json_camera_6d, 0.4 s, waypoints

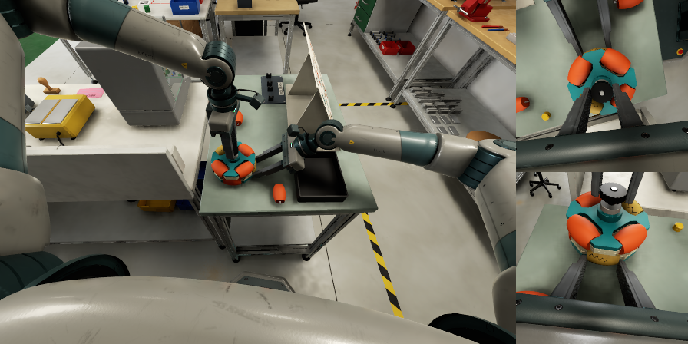R -2 -18 692, -76 33 56, 5 -83 56, 55. L -81 -71 620, 0 55 83, -15 82 -55, 39. Base. Head 8 56. Camera 590, 0 -55 -83
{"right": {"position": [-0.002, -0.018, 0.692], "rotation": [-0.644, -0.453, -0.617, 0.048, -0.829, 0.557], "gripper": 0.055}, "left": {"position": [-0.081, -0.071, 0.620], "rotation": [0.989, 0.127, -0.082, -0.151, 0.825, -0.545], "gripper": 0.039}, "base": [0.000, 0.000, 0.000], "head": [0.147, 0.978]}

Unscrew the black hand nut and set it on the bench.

{"right": {"position": [-0.002, -0.018, 0.692], "rotation": [-0.643, -0.454, -0.617, 0.050, -0.829, 0.558], "gripper": 0.045}, "left": {"position": [-0.081, -0.071, 0.620], "rotation": [0.694, -0.599, 0.400, 0.720, 0.578, -0.384], "gripper": 0.026}, "base": [0.000, 0.000, 0.000], "head": [0.146, 0.978]}
